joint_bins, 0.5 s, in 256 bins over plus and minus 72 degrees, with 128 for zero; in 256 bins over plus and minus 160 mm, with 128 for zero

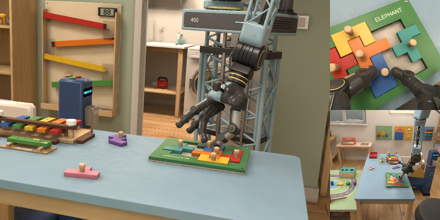R joints -53 60 -10 130 38 -26 107, 490 252 47, 43 -13 -89, -11 -99 8, 24, tips 0 -26 175, 30 109 169, 0 22 179, -30 109 168. Torso joints 675. Camera 1534 885 388, -77 -60 -21, -62 78 6

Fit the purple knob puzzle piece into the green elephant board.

125 120 117 130 143 142 127 38 128 130 128 128 140 120 128 128 128 128 139 120 127
